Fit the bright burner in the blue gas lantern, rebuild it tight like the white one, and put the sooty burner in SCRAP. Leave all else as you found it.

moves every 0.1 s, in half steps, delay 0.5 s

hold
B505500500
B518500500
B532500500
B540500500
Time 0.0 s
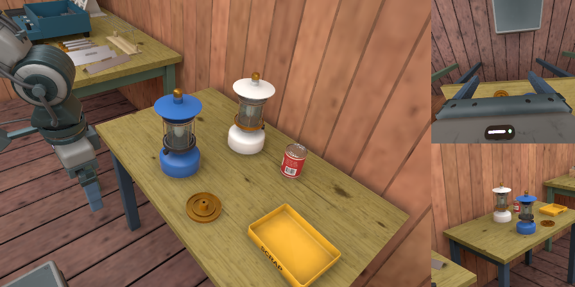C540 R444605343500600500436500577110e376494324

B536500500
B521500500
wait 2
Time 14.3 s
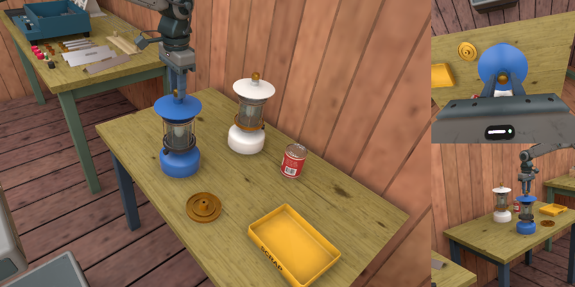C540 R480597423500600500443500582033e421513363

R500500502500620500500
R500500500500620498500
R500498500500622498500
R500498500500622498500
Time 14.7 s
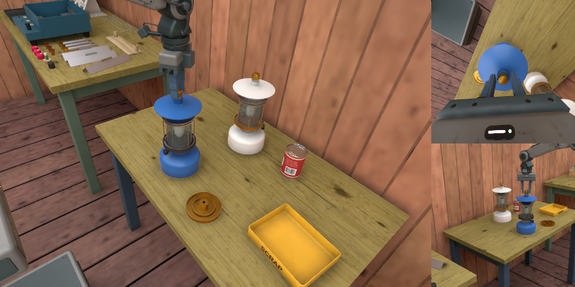C540 R480597423500600500538500593033e418513367

R500500500500620498500
R500500498500620498500
R500500500502598500487e491500512
R500500500502554500500
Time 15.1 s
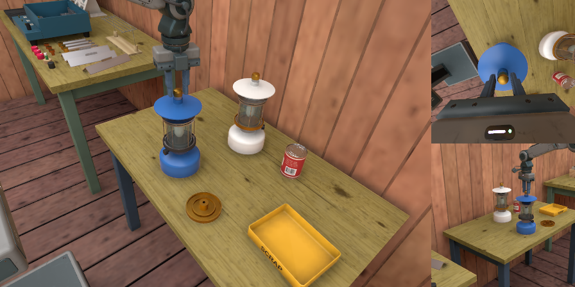C540 R480597423500600500595500530033e414513371

R500500500500516500500
hold
R500500500500476500500
R500500500500432500500
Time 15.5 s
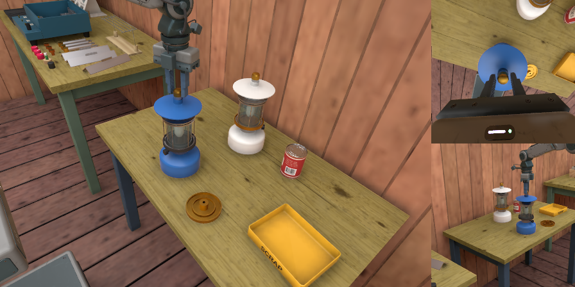C540 R480597423500600500584500445033e410514376

R500500500500394500500
R500500500500380500500
R500500500498380501500
R500500500498380501500
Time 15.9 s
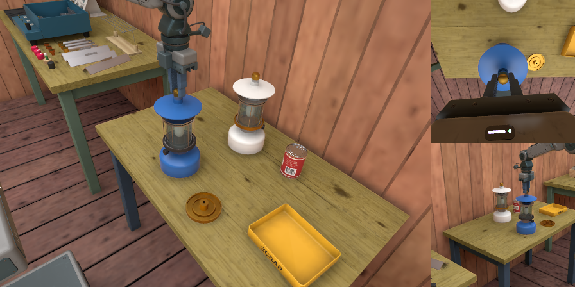C540 R480597423500600500568500427025e410514377

R500502500500378502500
R500502500500378502500
R500502500500378502500
R500502500500380502500
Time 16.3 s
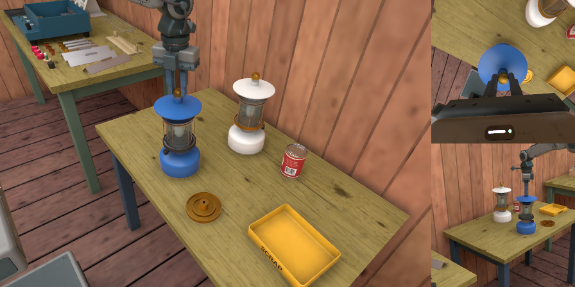C540 R480596423500600500599500483025e412513373

R500502500498380501500e522504477
R500502500498378501500
R500502500498378501500
R500502500498378501500
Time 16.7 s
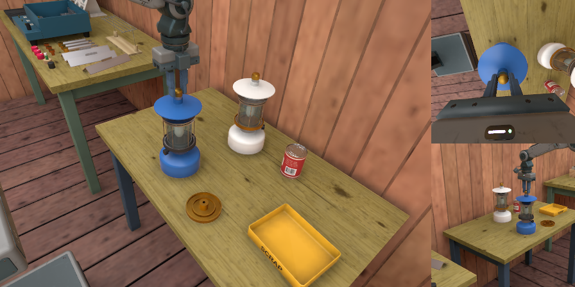C540 R480596423500600500575500566025e416512369

R500502500498380501500
R500502500498380501500
R500502500498378501500
R500504500498378501500
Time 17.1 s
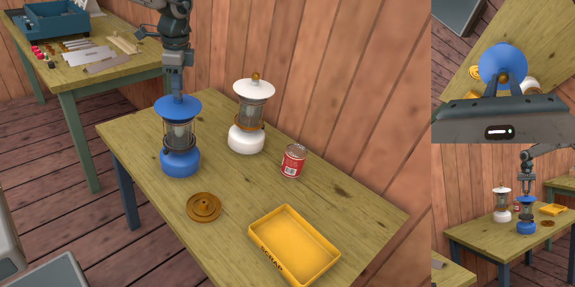C540 R480596423500600501497499600025e420513364

R500504502500378500500
R500504502500378500500e524512477
R500504502500378500500
R498504501500380502500
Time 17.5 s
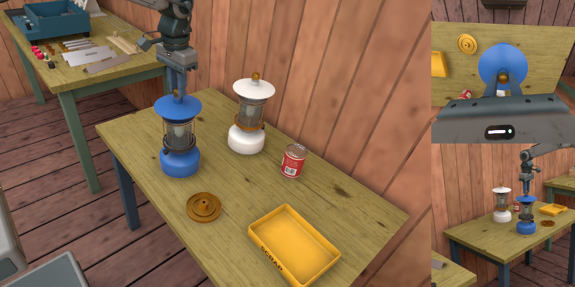C540 R480596423500600500421500562025e423514360

R498504501500380502500
R498504501500378502500
R498504501500378502500
R498504501500378502500
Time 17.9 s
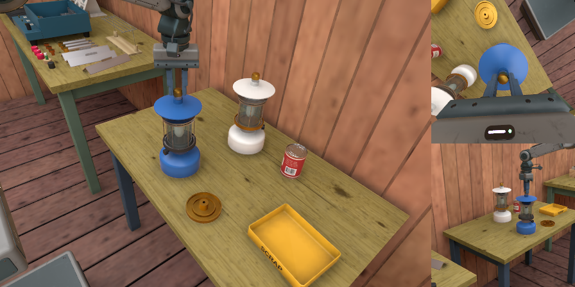C540 R480596423500600500402500478025e428516356

R498504501498378501500e530522479
R498504501498378501500
R498504501500402502500
R498504501500448502500
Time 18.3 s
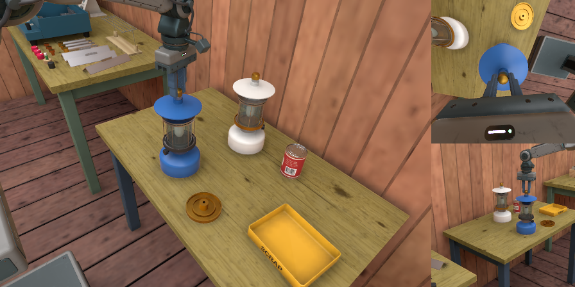C540 R480596423500600500455500411025e432518352

hold
hold
R498504501500500502510
R498504501500500502508
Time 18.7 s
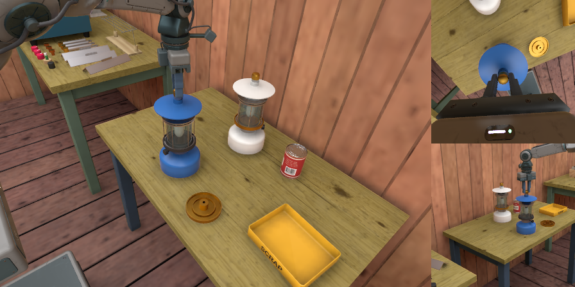C540 R480596423501600500530500405025e438522348

R500504502500506500500
R500500500500546500500
R498500500500590500500
R500500500500616500500
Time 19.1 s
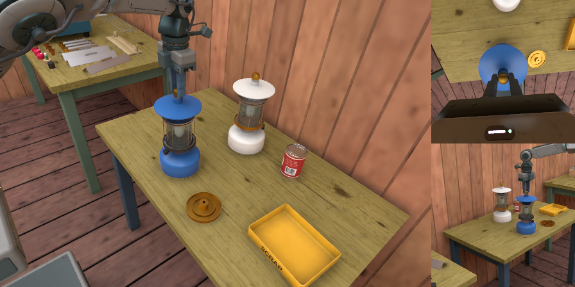C540 R481596423500600500561500420025e439523347

R500500498499622498500
R500498498498622500500
R500498500500620500500
R502498500500620498500
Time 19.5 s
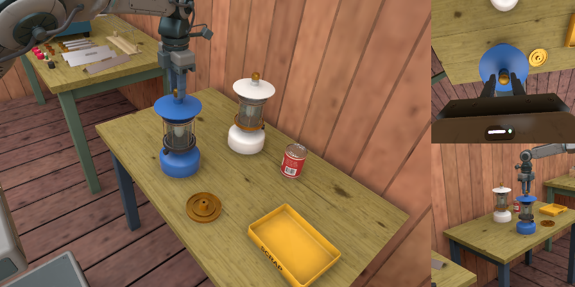C540 R480596423500600500557500418033e439523347

R500500500500620498500e480490515
R498500500500622498500
R500500498500622500500
R500498500500620500500
